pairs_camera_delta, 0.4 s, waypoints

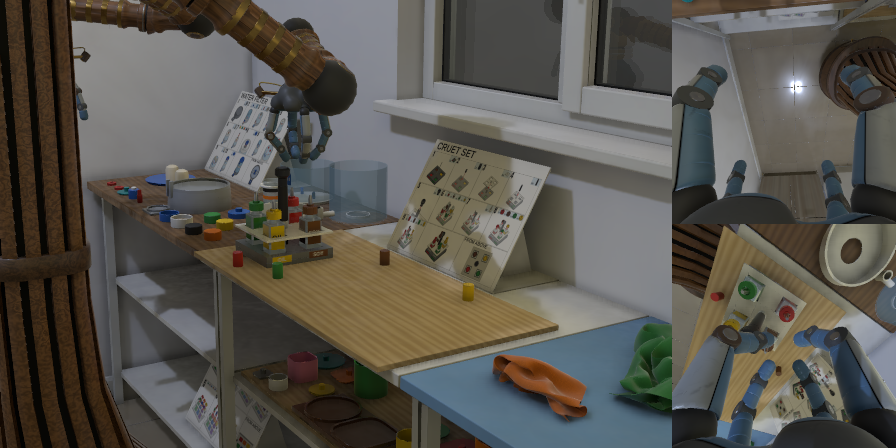R -88 -169 2428, 1 97 26, 96 -9 27, 46, tips 0 -33 178, 33 0 179, 0 32 179, -33 0 179. L -771 -300 2699, 0 97 25, 94 8 -32, 195, tips 0 110 179, 110 0 179, 0 -110 179, -110 0 179. Base. Camera 698, 0 -97 -25

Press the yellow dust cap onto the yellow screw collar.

R: position x=+55 y=+13 z=-57 rotation rx=-0.5 ry=-0.4 rz=+0.4 grip=-1 index index_x=+0 index_y=-1 index_z=+0 middle middle_x=+0 middle_y=+0 middle_z=+0 ring ring_x=+0 ring_y=+0 ring_z=+0 | L: position x=+0 y=+0 z=+0
